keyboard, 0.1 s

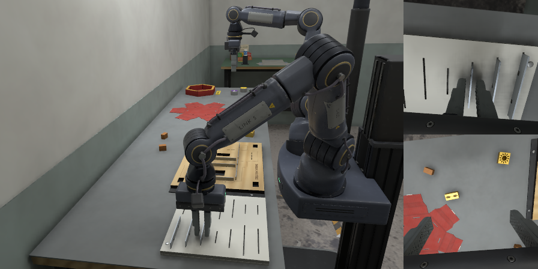R 145 236 1422, 0 100 0, -17 0 -99, 110. L -12 495 607, 0 100 0, -99 0 16, 14. Base. Camera 512, -1 37 93, 100 3 0

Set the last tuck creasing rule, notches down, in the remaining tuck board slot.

L> x14
